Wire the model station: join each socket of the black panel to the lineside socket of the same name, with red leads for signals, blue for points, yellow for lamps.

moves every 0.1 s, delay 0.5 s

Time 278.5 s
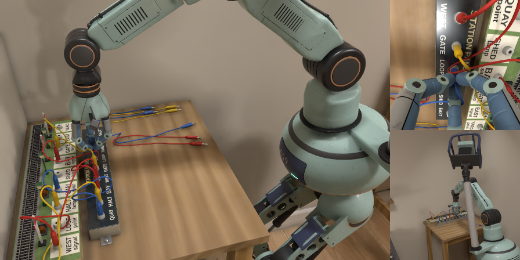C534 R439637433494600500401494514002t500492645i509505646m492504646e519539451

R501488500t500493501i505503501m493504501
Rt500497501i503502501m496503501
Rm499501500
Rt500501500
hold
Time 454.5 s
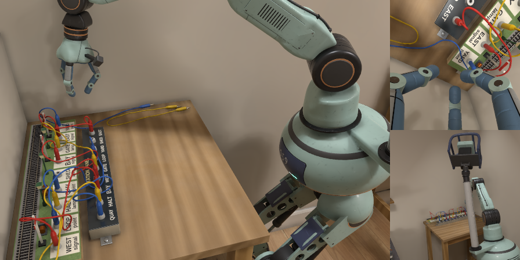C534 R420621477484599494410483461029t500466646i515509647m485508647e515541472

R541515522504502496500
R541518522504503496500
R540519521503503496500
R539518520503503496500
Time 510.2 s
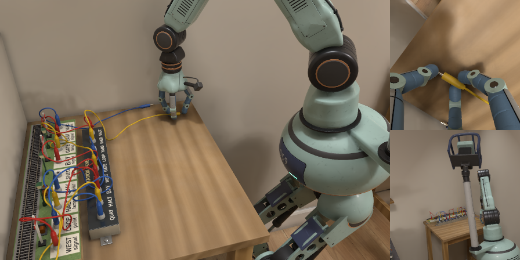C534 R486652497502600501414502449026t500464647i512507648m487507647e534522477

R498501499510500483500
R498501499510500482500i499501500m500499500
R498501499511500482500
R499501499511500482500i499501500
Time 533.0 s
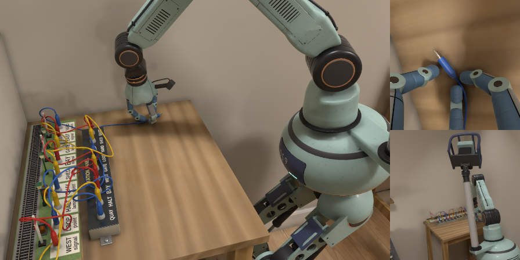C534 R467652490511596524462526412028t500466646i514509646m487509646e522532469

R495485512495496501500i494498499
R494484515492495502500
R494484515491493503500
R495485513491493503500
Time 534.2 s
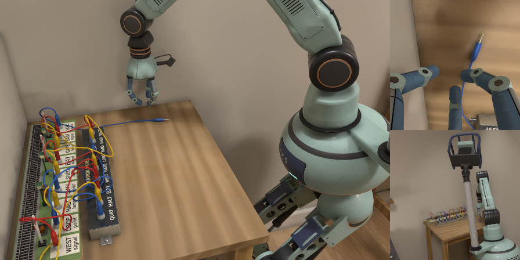C534 R464640496501600504481504402030t500466646i516508647m486509647e530525476

R504501497500517500500
R504501497500517500500
R503500497500517500500
R503500497500518500500
R504500497500517500500
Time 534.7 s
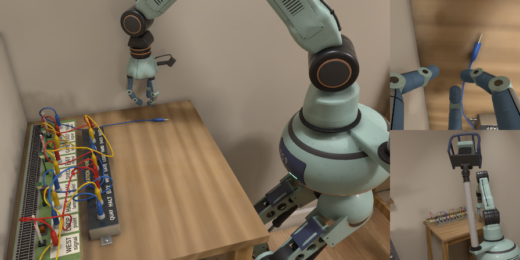C534 R464640496502600504476504403030t500466646i516508647m486509647e530525476

R504500497500517500500
R504500497500517500500
R504500497500517500500
R504500498500517500500
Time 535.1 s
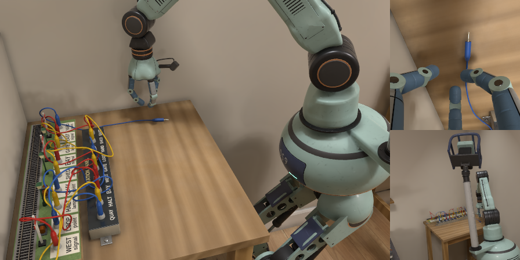C534 R466640495502600504452504412030t500466646i516508647m486509647e530525475

R503500498499517500500
R503500497499517500500
R504500497500516500500
R504500497500516500500
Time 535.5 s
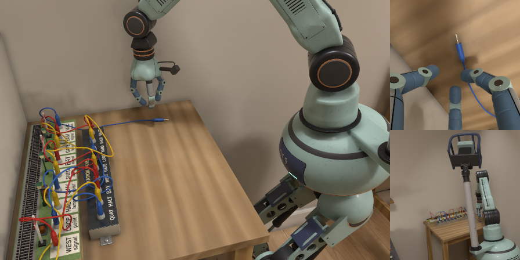C534 R468640494503600503431504428030t500466646i516508647m486509647e531524475

R504500498500517500500
R503500498500517500500
R503500497500517500500
R504500497500517500500
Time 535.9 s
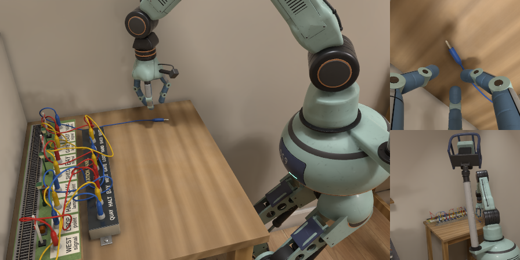C534 R469640492504600502414504449030t500466646i516508647m486509647e532523474

R504500497500516500500
R502500498500510500500
hold
hold
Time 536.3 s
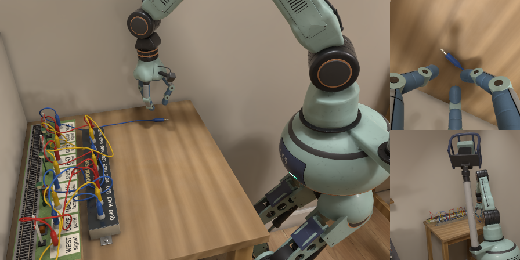C534 R471640491504600501404504472030t500466646i516508647m486509647e533522474

hold
R501509500
R501518500500499500500
R501520500500499501500
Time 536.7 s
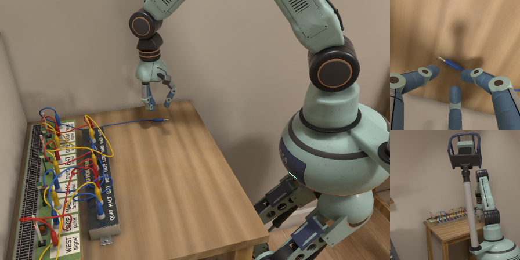C534 R472640490504600500400504494030t500466646i516508647m486509647e534522474

R501517500500499501500
R501514500
R500511500
R500508500
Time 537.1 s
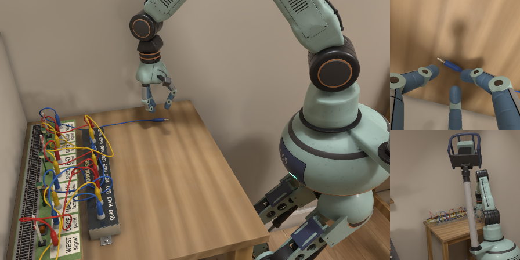C534 R472643490504600500400504494030t500466646i516508647m486509647e533522474

R500506500
R500504500
R500503500
hold
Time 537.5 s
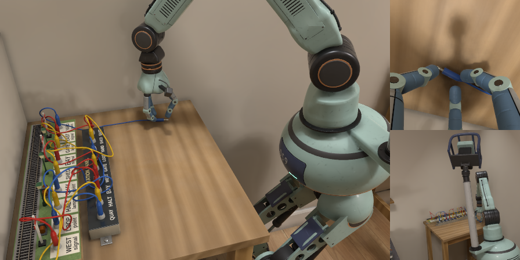C534 R473650490504600500400504493030t500466646i516508647m486509647e529525474

Ri499500500
hold
Ri499501500
Ri499501500
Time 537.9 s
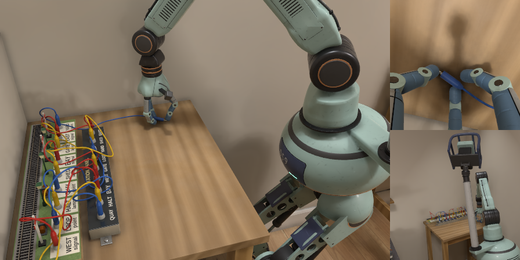C534 R473652490504600500400504493030t500466646i516508647m486509647e528527475

Rm499500500
hold
Ri499500500m501498500
Ri499499500m501499500
hold
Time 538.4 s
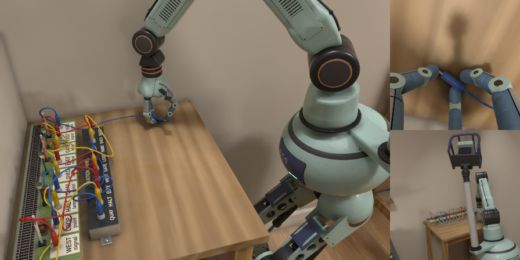C534 R473652490504600500400504493029t500466646i515508647m486509647e528527475

Ri499498500m501499500
hold
Ri500498500
Ri499498500m501500500
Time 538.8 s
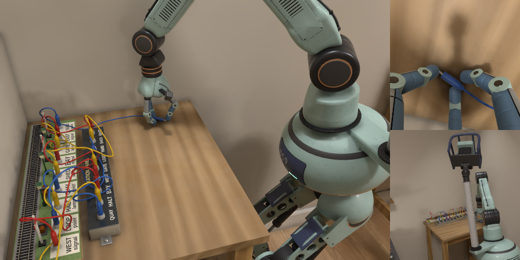C534 R473652490504600500400504493029t500466646i514509647m486508647e528527475

Ri499499500m502500500
Ri498500500
Ri498501500
hold
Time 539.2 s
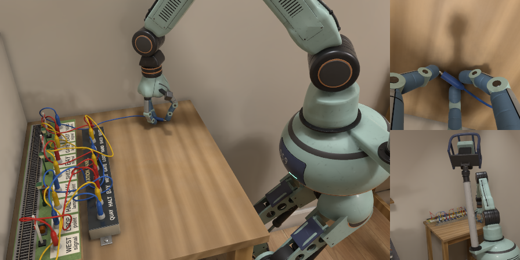C534 R473652490504600500400504493027t500466646i513507647m487508647e528527475

Ri498501500
Ri498501500
hold
Ri498501500
R500500500
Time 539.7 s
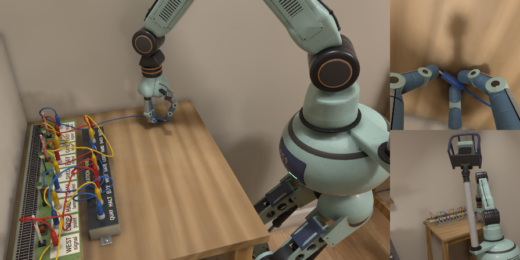C534 R473652490504600500400504493025t500466646i512506647m487507647e528527475

hold
Ri498500500
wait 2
R499500500500500492500i499500500
R498499500501500484500
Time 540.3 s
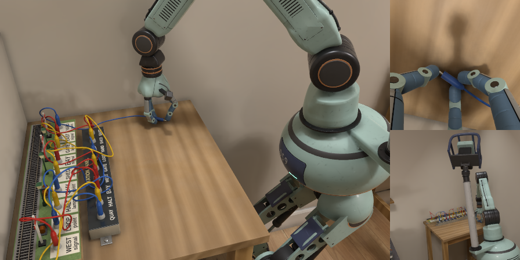C534 R473652490504600500400504493025t500466646i511507647m487508647e528527475

R497500500501500481500
R497500500501500480500
R498500500502500480500
R498501500502500480500
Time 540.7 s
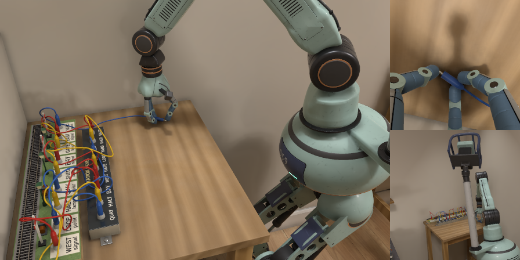C534 R473652490504600500400504493025t500466646i511507647m487508647e528527475

R498501499501500481500m501500500
R498501500501500481500
R498502500501500480500
R498502500501500481500
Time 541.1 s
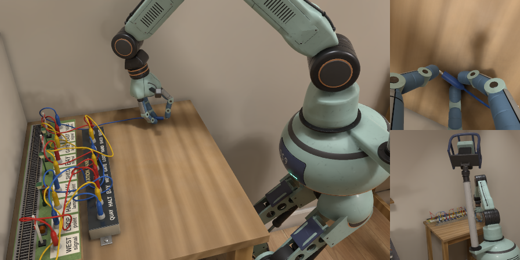C534 R472652490526597501404526493025t500466646i511507647m487508647e519536475

R499501500501500489500
hold
hold
hold
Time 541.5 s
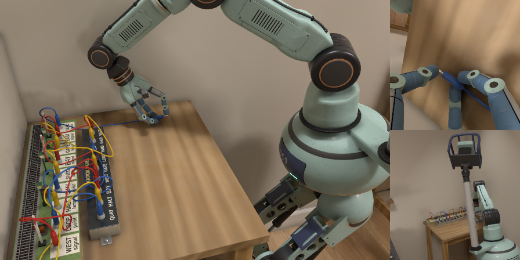C534 R472651490556583504418556494026t500466646i511507648m487508647e508551476

Rt500504500i498499499m502499499
hold
Rt500504500
Rt500504500i498499499
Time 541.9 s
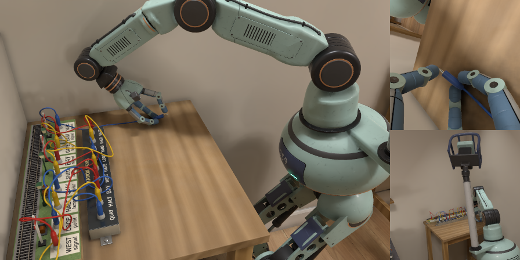C534 R472651490570571505429570495026t500466646i511507648m487508647e503563476

Rt500504500
Rt500504500
Rt500504500
Rt500504500
Rt500504500
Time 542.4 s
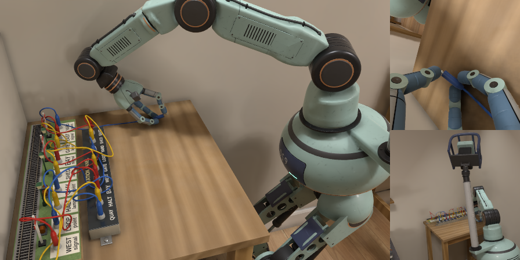C534 R472651490570571505429570495023t500470646i511507647m487507647e503563476

Rt500504500
Rt500504500
Rt500504500
Rt500504500
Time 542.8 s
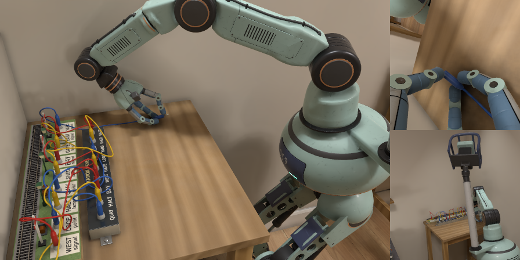C534 R472651490570571505429570495020t500474646i511506647m487507647e503563476

Rt500504500
Rt500504500
Rt500504500
Rt500504500
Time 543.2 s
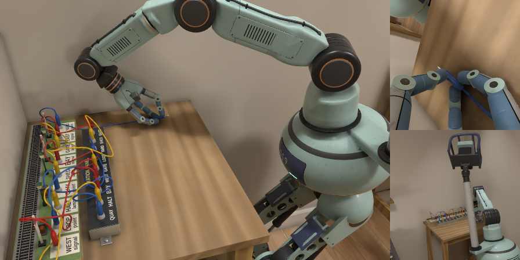C534 R472651490570571505429570495016t500479646i511506647m487507647e503563476

Rt500504500
Rt500501500m502499499
Rt500503498i492496496m507496496
Rt500506496i487493493m512493493
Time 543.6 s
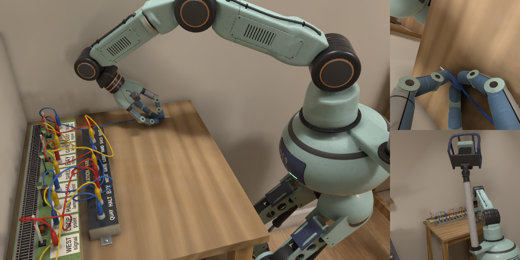C534 R472651490570571505429570495013t500484646i511506647m487507647e503563476

Rt500509495i485492491m515492492
hold
R501499500500500504500
R502498500499500508500
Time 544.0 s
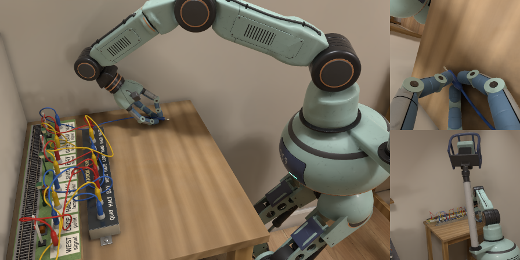C534 R472651490570571505429570495010t500488647i511506647m487507647e503563476

R503498500499500511500m514494492
R503497500499500513500i486495492
R503495500499500514500t500506497
R504494501499500515500
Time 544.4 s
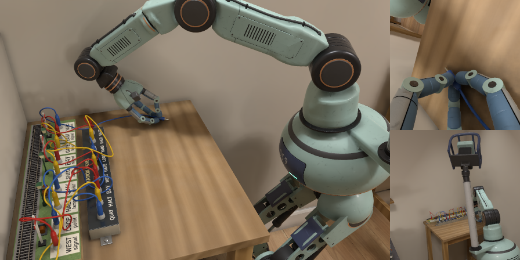C534 R472651490570571505429570495006t500490645i510504646m488505646e503563476

R505493501499500516500
R506491500499500517500
R505488500499500517500
R505486500499500518500
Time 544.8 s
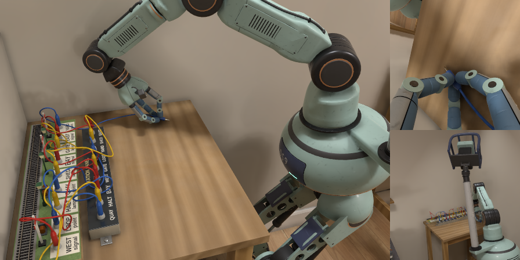C534 R473651490558581504419558494006t500490645i510504646m488505646e508552476

R504486501499500518500
R503487501499500517500i485495492m515495492
R501492500499500510500
hold
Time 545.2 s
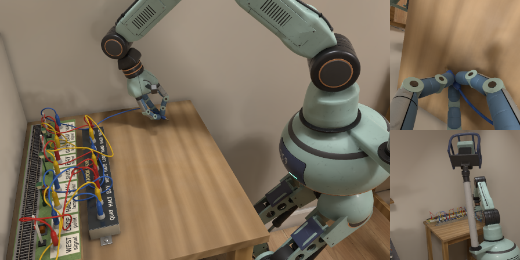C534 R474648490537593503407537493006t500490645i510504646m488505646e518537475

R499500500
hold
R500499498500500501500t500507497i483495491m516494491
R495494489500502504500t500508496i482494490m517494490
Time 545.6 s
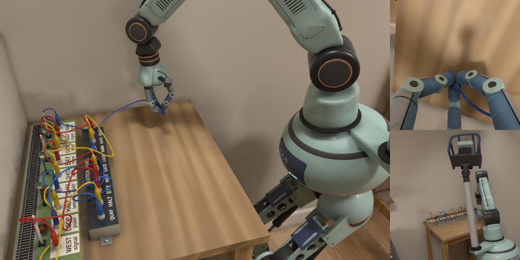C534 R475643490511599501401511493006t500490645i510504646m489505646e532523474

R490487479499505508500
R486482470499506512500m518493490
R484479465499507514500i482494489
R482478462499507515500
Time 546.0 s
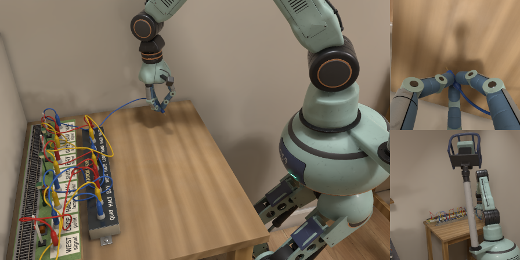C534 R475642490508600500401508493006t500490645i510504646m489505646e533522474

R482478462500508515500m518494490
R482479463500508515500
R481480464500507514500
R478482464501507514500
